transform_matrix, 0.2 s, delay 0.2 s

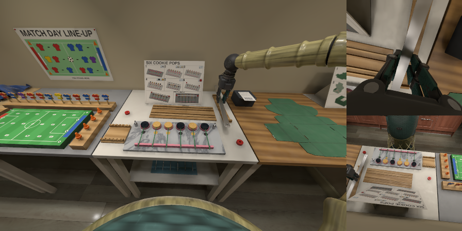R 801 -288 80, 1 0 -100, -10 -99 0, 26. Camera 135 2 503, 75 3 -66, 4 -100 0
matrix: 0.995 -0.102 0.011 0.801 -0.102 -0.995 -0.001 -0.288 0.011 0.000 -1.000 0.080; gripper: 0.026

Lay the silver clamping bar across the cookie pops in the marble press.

matrix: 0.857 -0.515 0.008 0.738 -0.515 -0.857 -0.003 -0.198 0.008 -0.001 -1.000 0.094; gripper: 0.016
